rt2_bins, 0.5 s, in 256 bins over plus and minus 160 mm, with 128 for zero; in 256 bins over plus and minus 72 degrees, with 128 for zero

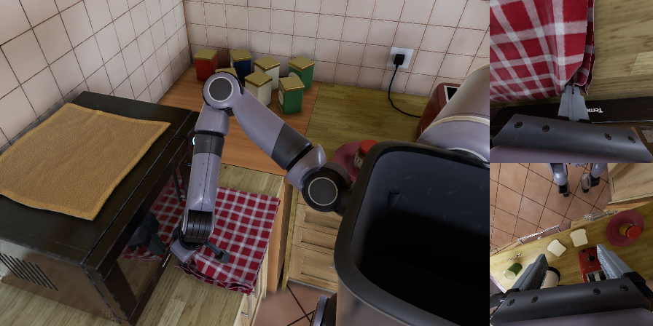R 374 -124 401, 0 0 -100, 0 100 0, 94. L -94 554 29, 4 34 -94, -98 20 4, 2. Camera -461 181 844, 64 33 -69, 44 -90 -2

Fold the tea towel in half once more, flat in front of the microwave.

0 128 128 128 128 128 128 0 118 129 128 128 128 128 255
